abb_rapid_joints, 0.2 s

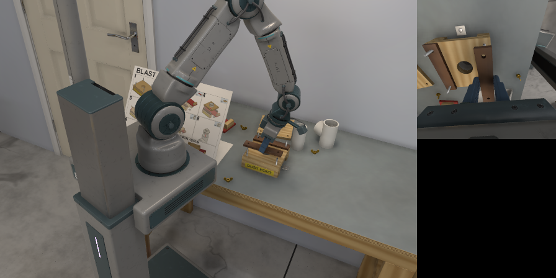R joints 16 36 -15 123 34 38 16, 409 -143 111, -7 26 -96, -97 -26 0, 27. Torso joints 598. Base. Camera -551 -699 944, 61 52 -59, 66 -75 2
MoveAbsJ [15.8,36.1,-15.4,123.0,33.9,38.0,15.9], vmax, fine, tool0;
g_MoveTo 27.0;
Set_torso [597.6];
Set_base [0.0,0.0,0.0];

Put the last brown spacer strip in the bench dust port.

MoveAbsJ [16.2,36.5,-15.4,123.0,34.0,37.6,15.4], vmax, fine, tool0;
g_MoveTo 21.1;
